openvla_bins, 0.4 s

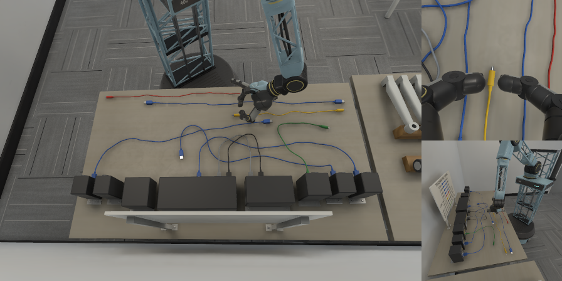R 125 -134 1028, -58 30 75, -9 -95 31, 15, tips 0 -20 157, 30 125 157, 0 18 160, -30 124 158. Base. Camera 976, -7 -38 -92

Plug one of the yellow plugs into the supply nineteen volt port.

138 124 136 129 132 137 25 128 128 128 128 128 128 128 128 128 128 128 128 128 128 128
